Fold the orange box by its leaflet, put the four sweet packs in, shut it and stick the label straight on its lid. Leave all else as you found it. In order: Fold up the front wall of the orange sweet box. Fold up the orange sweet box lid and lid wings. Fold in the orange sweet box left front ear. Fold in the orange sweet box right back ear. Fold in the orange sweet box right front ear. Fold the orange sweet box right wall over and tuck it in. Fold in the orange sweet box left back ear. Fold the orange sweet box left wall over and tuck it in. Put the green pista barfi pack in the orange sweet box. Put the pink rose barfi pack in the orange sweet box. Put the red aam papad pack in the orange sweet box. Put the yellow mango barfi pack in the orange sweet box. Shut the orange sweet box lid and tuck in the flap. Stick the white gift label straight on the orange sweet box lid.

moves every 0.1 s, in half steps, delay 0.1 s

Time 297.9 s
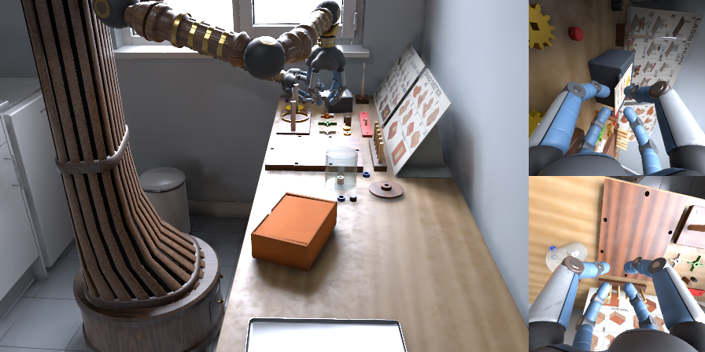C527 R548637665500600500566500575044t500468679i531500679m500532679r469500679e497579574 L557679809591537481539440570043t500531679i531500679m500469679r468500679e397609826

hold
L498496499t500497500i498500500m500502500r502500500
Lt500494500i495500500m500504500r505500500
Lm500504500
Lt500494500i495500500m500505500r505500500
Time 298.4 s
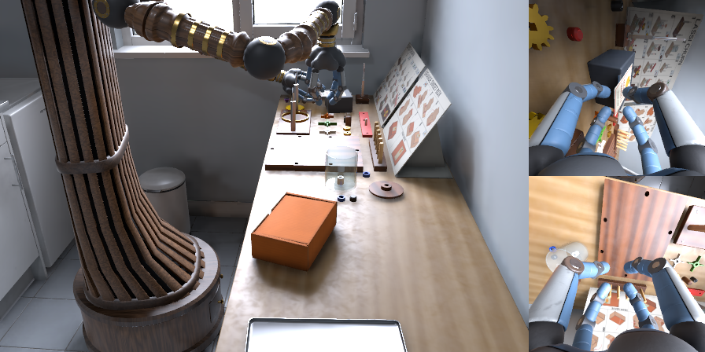C527 R548637665500600500566500575044t500468679i531500679m500532679r469500679e497579574 L557679810591537481539440570035t500526679i528500679m500471679r472500679e398609826

Lt500494500i495500500m500505500r505500500
Lt500494500i495500500m500505500r505500500
Lt500494500i495500500m500505500r505500500
Lt500494500i495500500m500505500r505500500
Lt500494500i495500500m500505500r505500500
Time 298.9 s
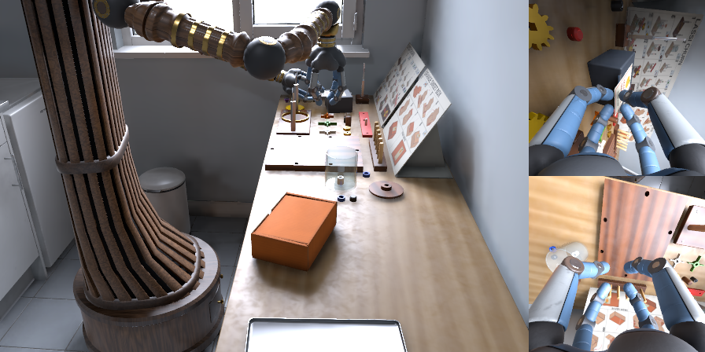C527 R548637665500600500566500575044t500468679i531500679m500532679r469500679e497579574 L557679810591537481539440570020t500518679i522500679m500478679r478500679e398609826

Lt500494500i494500500m500505500r506500500
Lt500494500i494500500m500505500r506500500
Lt500494500i494500500m500506500r506500500
Lt500500499i494500499m500501499r506500499
Li499500499r507500499
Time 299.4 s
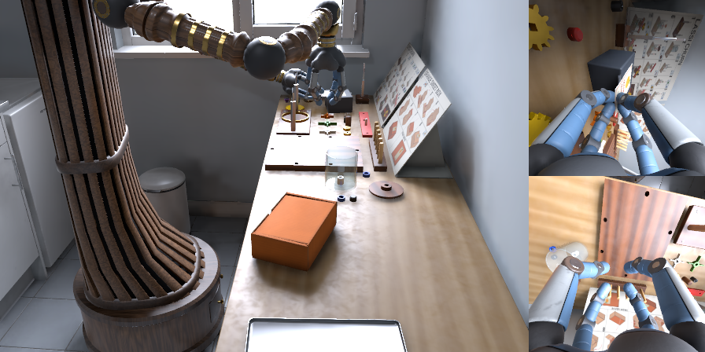C527 R548637665500600500566500575044t500468679i531500679m500532679r469500679e497579574 L557679810591537481539440570008t500511680i514500680m500483680r486500680e398609826

Lr507500499
Lr507500499
Lt500494497i491500496m499506497r507500495
Lt500490494i484501492m499513493r513500490
Lt500486492i480501489m499519490r519500487
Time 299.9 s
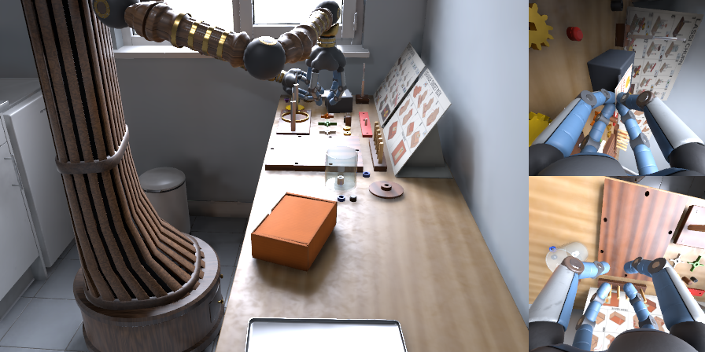C527 R548637665500600500566500575044t500468679i531500679m500532679r469500679e497579574 L557679810591537481539440570007t500511679i512499678m500485678r489500679e398609826

Li483501490m500516491r518500488
hold
L497500498m499513492
L497498498
L497490498
